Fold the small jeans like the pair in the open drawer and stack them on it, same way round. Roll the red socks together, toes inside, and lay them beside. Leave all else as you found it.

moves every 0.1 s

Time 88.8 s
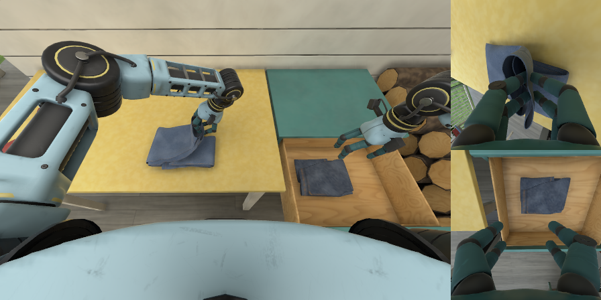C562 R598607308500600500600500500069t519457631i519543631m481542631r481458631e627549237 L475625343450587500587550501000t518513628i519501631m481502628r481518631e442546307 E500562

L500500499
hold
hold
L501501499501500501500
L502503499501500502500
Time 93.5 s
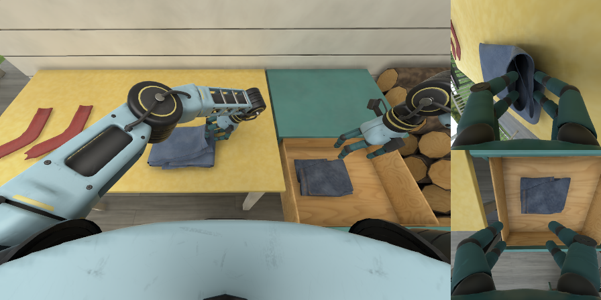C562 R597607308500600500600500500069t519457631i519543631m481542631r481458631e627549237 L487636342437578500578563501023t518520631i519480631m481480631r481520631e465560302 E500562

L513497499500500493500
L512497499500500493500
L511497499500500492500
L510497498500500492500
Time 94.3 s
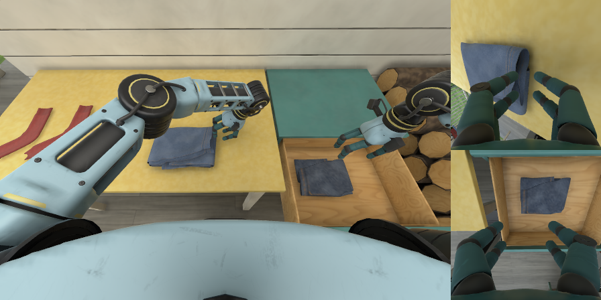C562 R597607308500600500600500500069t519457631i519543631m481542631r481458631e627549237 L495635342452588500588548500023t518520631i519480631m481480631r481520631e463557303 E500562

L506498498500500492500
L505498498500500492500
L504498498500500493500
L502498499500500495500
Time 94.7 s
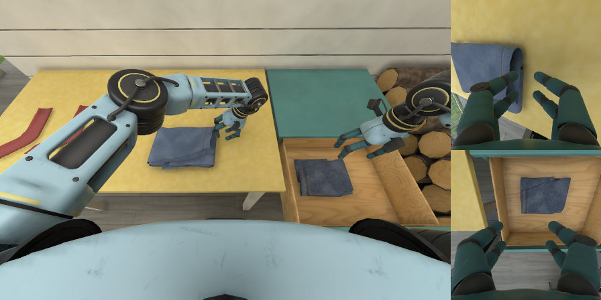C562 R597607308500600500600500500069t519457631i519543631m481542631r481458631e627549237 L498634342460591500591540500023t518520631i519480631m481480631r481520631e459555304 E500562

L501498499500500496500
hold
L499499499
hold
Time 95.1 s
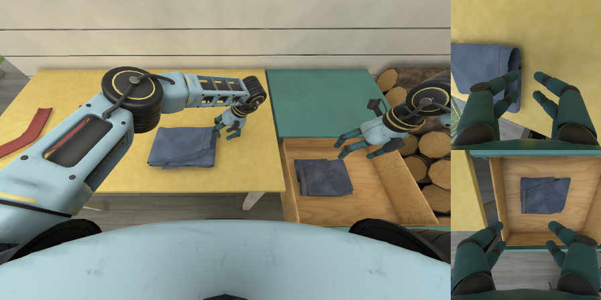C562 R597607308500600500600500500069t519457631i519543631m481542631r481458631e627549237 L498634342463593500593537500023t518520631i519480631m481480631r481520631e458555305 E500562

hold
R497499500t500503500i500495500m500495500r500505500 L498497498
R495499500t500514499i500479498m500479498r500521498 L497493498501500499500
R492499501500501500500t500505500i500492500m500493500r500508500 L495489498501500497500
R490500502500501501500t500517497i500476495m500476495r500524495 L494485498500500496500
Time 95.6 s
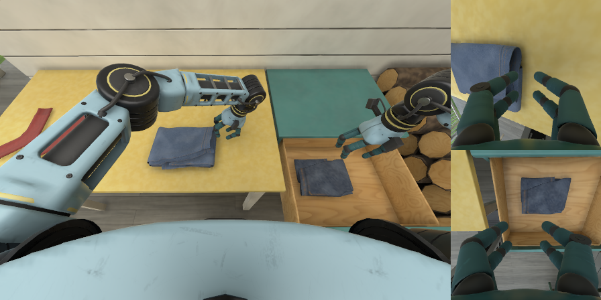C562 R596607308500600500600500500048t519466631i519531631m481530631r481470631e627549238 L498632342464593500593536500023t518520631i519480631m481480631r481520631e455553305 E500562

R486500503t500496500i500508500m500508500r500492500 L491481498500500495500
R483500504500502501500i500510501 L489477498500500494500
R479500506500502501500 L487475497500500493500
R475501507500502502500 L484473496499500492500e467478502
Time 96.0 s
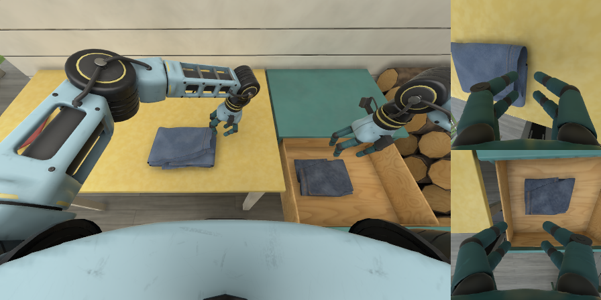C562 R591607310499600500600501498056t519463631i519535631m481536631r481465631e627548242 L495625341470595501595530500023t518520631i519480631m481480631r481520631e447548307 E500562

R470502508500502502500 L480473496499500492500e463479500
R466502509500502502500 L476473496499500492500
R461502511501502502500 L473476495499499493500
R457503512501501503500 L469478495499499495500
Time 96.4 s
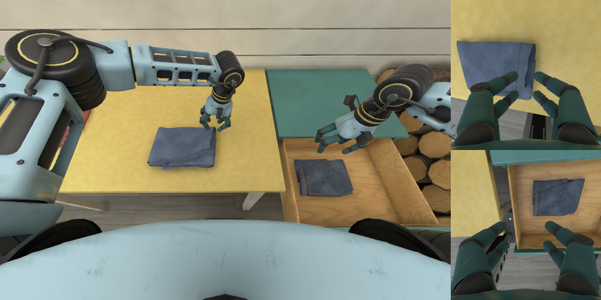C562 R583608313497600500600503496059t519462631i519538631m481538631r481462631e626547251 L489618340478598501598522500023t518520631i519480631m481480631r481520631e434541307 E500562

R453503514501501503500 L465480495499500496500
R450504514500500504500 L461481494499500496500
R446505515 L458482494500500496500
R443506516501500504500e478496548 L455484494500500496500e471495491
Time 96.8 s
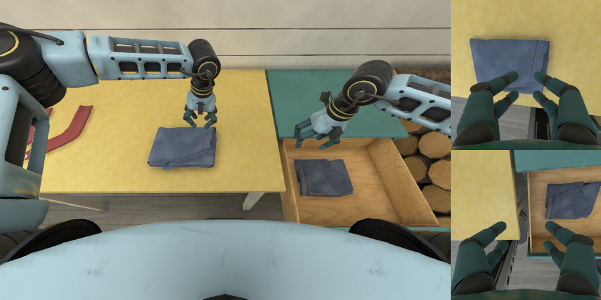C562 R565610318494600500600506495059t519462631i519538631m481538631r481462631e622547265 L477610338484599500599516500023t518520631i519480631m481480631r481520631e419537303 E500562

R441507516 L452485494500500497500e457492480
R441507516501500504500 L450487494499500497500
R441507515 L449487493499500496500
R442508515501500504500 L449490493499500496500
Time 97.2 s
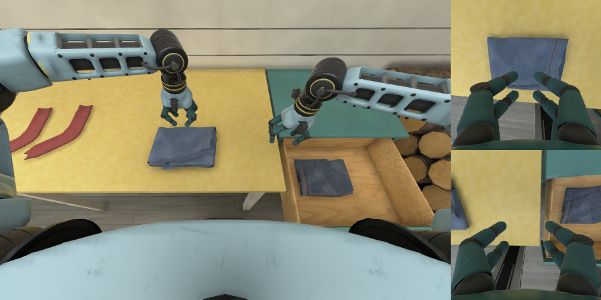C562 R546612324490600500599510495059t519462631i519538631m481538631r481462631e613545281 L461606337489599501599511500023t518520631i519480631m481480631r481520631e404535295 E500562

R444508514501500504500 L449492493499500496500
R447509512501500504500 L450494493499500497500
R450509511501500504500 L452495494500500498500
R453510509501500504500 L454496494500499498500
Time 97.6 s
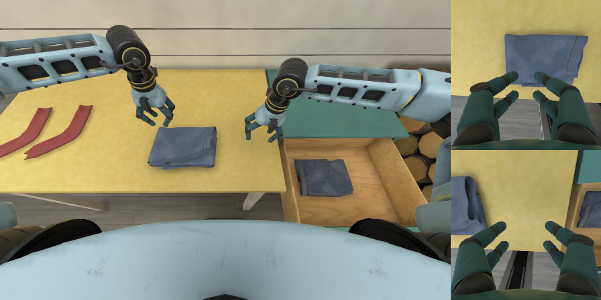C562 R528616329487599500599513495059t519462631i519538631m481538631r481462631e601548293 L445603335493600500600507500023t518520631i519480631m481480631r481520631e391536285 E500562

R455510509 L455497494
R456511509501500504500 L455498494499500499500
R457512509 L455498494500500499500
R459514508501500504500 L455498494500500499500
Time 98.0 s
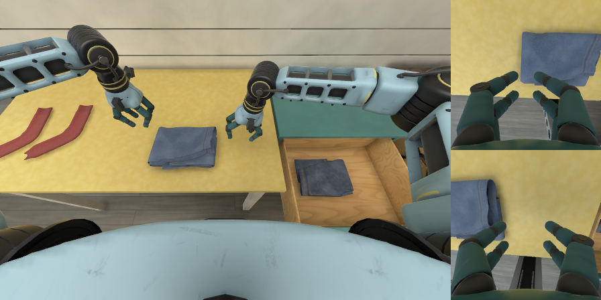C562 R512619332484599500599516495059t519462631i519538631m481538631r481462631e590551300 L429603333496600500600504500023t518520631i519480631m481480631r481520631e383539274 E500562

R460515508502500504500 L455498493500500498500
R461515507502500504500 L455498493
R464515506 L456498494500500499500
R467514505501500503500 L459499495500500499500
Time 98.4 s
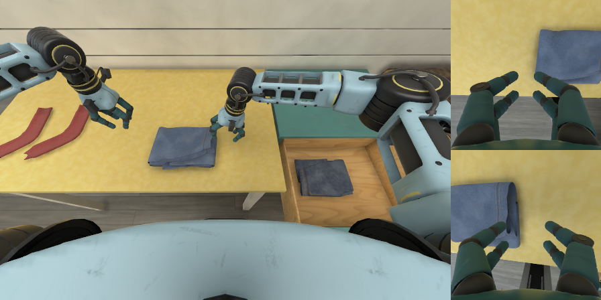C562 R499625334480598500598520495059t519462631i519538631m481538631r481462631e578555304 L414602331498600500600502500023t518520631i519480631m481480631r481520631e378542264 E500562

R471513505501500503500e474507505 L463499495
R475512504501500503500 L468499495500500499500
R480511503 L473499496
R484509502501500502500 L478499496
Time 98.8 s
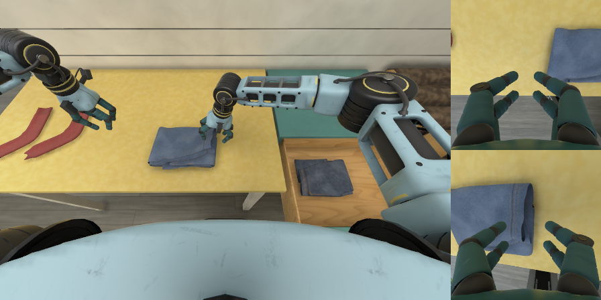C562 R489629336478597500597522496059t519462631i519538631m481538631r481462631e570557306 L402602330500600500600500500023t518520631i519480631m481480631r481520631e376544258 E500562

R488507502 L483499497
R491505501 L488499497500500500500
L493499498
hold
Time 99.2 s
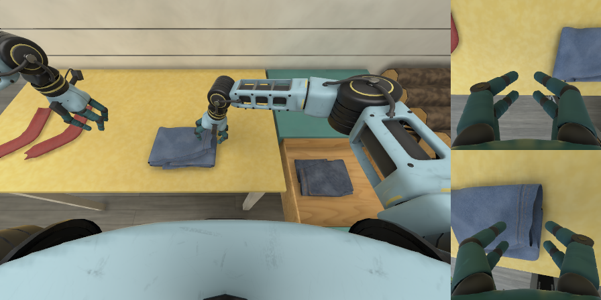C562 R485631337477597501597523496059t519462631i519538631m481538631r481462631e566559306 L397602330500600500600500500023t518520631i519480631m481480631r481520631e375544256 E500562

hold
R501499499500500501500
hold
hold
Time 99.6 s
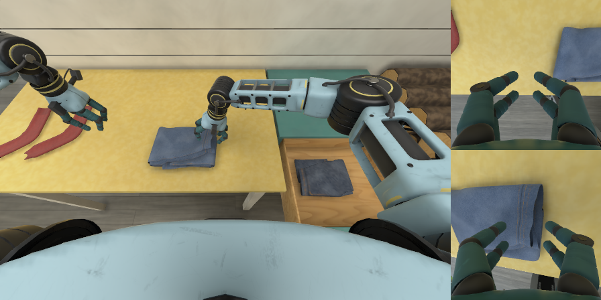C562 R485631337476597501597524496059t519462631i519538631m481538631r481462631e566559306 L397602330500600500600500500023t518520631i519480631m481480631r481520631e375544256 E500562

hold
hold
R502500499 L503499499
hold
hold
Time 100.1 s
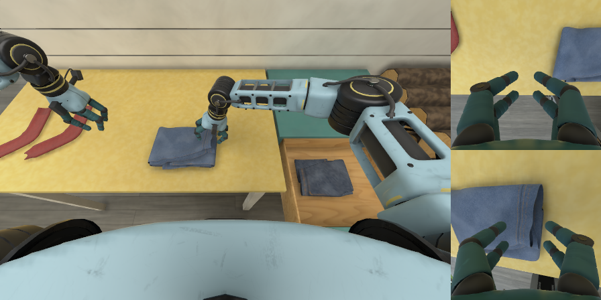C562 R485631337476597501597524496059t519462631i519538631m481538631r481462631e567559306 L397602330500600500600500500023t518520631i519480631m481480631r481520631e375544256 E500562

R502499499
hold
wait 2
R501502499
R501504499
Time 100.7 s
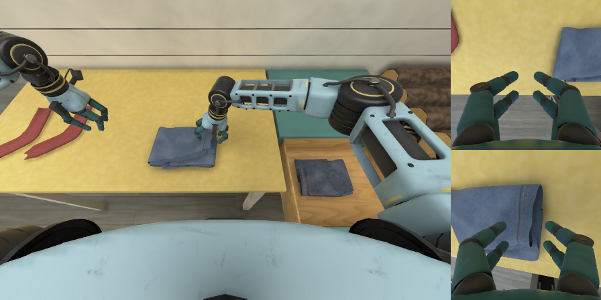C562 R486631337476597501597524496059t519462631i519538631m481538631r481462631e567559306 L397602330500600500600500500023t518520631i519480631m481480631r481520631e375544256 E500562

R501508498
R501511498
R501513498
R501514498
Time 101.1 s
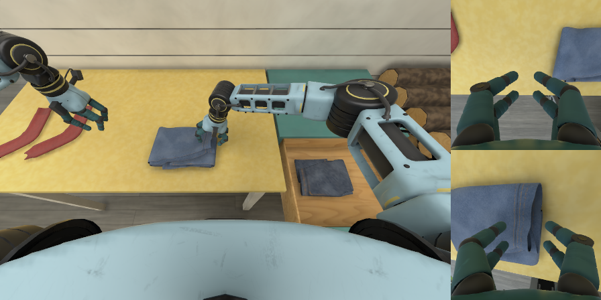C562 R486635337476597501597524496059t519462631i519538631m481538631r481462631e566561306 L397602330500600500600500500023t518520631i519480631m481480631r481520631e375544256 E500562

R501514498
R501514498
R501514499
R501513499
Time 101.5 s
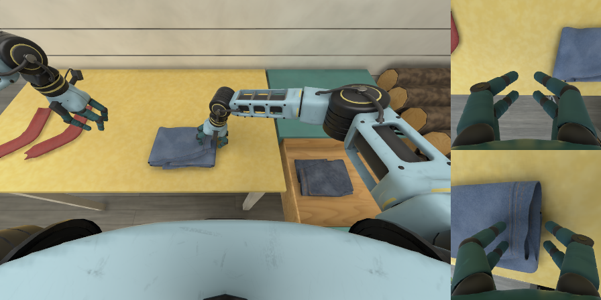C562 R486640336476597501597524496059t519462631i519538631m481538631r481462631e565563305 L397602330500600500600500500023t518520631i519480631m481480631r481520631e375544256 E500562

R500511498
R501508498
R501505499
hold
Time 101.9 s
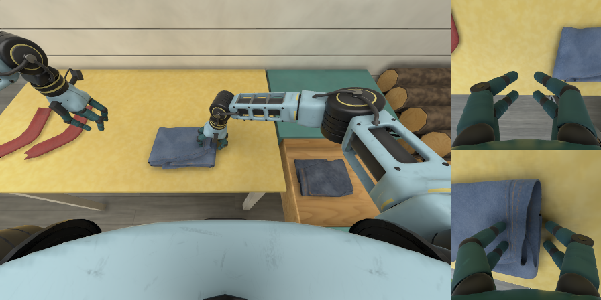C562 R486643336476597501597524496059t519462631i519538631m481538631r481462631e565565305 L397602330500600500600500500023t518520631i519480631m481480631r481520631e375544256 E500562

hold
Rr500500501
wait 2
R501500499500500501500t500505500i500495500m500495500r500505500
R500500499501500502500
R500500499501500504500t500505500i500495500m500495500r500505500
